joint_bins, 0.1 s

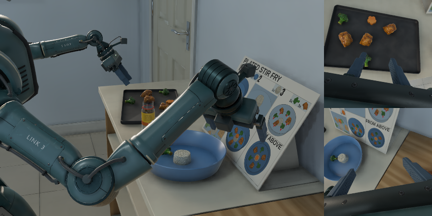R joints 54 40 -17 83 -112 91 -24, 604 -301 220, 47 44 -76, 67 -74 -1, 110. L joints 10 68 -1 96 -102 66 -14, 502 464 117, 56 -20 -81, -33 -94 1, 54. Torso joints 386. Base. Camera 193 -1068 611, 27 89 -37, 96 -28 1

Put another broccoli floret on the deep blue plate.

129 128 128 128 128 128 128 255 127 126 128 122 129 126 121 124 127 128 128 128
